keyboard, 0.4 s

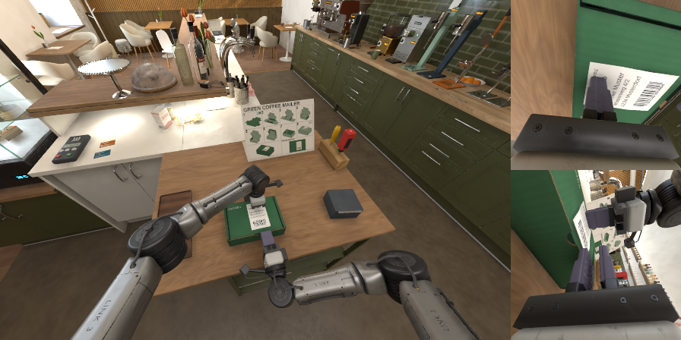R 40 624 230, -22 1 98, 0 -100 1, 13. L 1 633 366, 0 100 0, 22 0 -98, 0. Base. Head -4 49. Camera 1619, 0 75 66, 100 0 0

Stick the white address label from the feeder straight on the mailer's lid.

R> d81 r6 w3 k5 q3 l1 z47 L> d4 r12 s17
